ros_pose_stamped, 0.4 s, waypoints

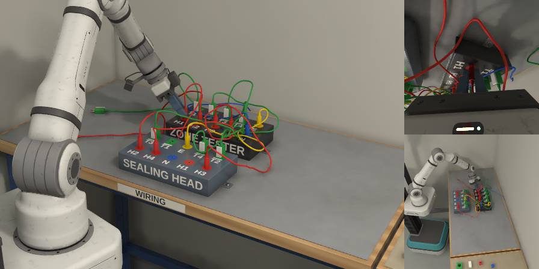R 629 203 73, 38 -38 -84, 72 70 1, 11. Base. Camera -534 -1001 805, 65 63 -43, 70 -71 2
pose: {position: {x: 0.6289, y: 0.2030, z: 0.0725}, orientation: {x: 0.375, y: 0.882, z: -0.106, w: 0.263}}
gripper: {position: 0.0114}
base: {forward: 0.0000, left: 0.0000, turn_left: 0.000}

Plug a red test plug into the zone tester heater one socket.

pose: {position: {x: 0.6290, y: 0.2030, z: 0.0693}, orientation: {x: 0.375, y: 0.882, z: -0.106, w: 0.264}}
gripper: {position: 0.0257}
base: {forward: -0.0003, left: 0.0000, turn_left: 0.000}
